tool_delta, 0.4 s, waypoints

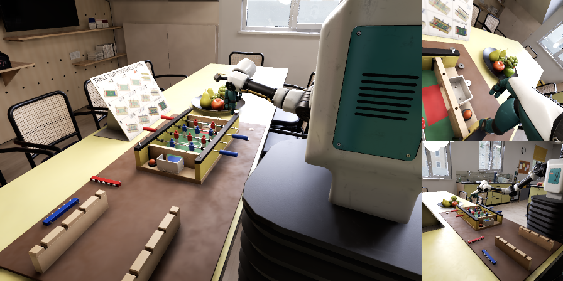R 89 415 1160, -1 100 5, -21 -5 98, 58, tips 19 10 124, 24 82 125, 6 83 125, -10 40 66, -21 39 60. Base. Camera 1286, 0 45 90, 100 0 0

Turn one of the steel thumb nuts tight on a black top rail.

R483515501500500500493t495507500i500500500m500500500r500500500l500500499 B500500500
